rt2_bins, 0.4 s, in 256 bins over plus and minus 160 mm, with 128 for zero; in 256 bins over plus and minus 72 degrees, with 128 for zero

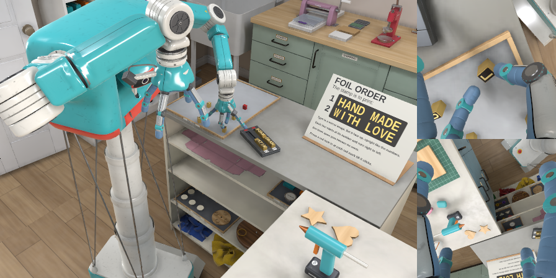R 380 -300 524, 0 0 -100, 0 100 0, 126, tips 0 -73 123, 72 0 123, 0 72 123, -72 0 123. L 279 354 47, 0 -1 -100, -5 -100 1, 26, tips 0 20 123, 93 0 111, 0 -20 123, -90 0 114. Base. Camera 699 -923 990, -29 74 -61, 93 36 1

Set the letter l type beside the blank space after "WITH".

0 128 128 128 128 128 128 0 128 128 128 128 128 128 128 128 128 128 128 128 128 128 118 128 128 128 218 128 125 128 128 128 128 128 132 128 127 128 127 128 128 128
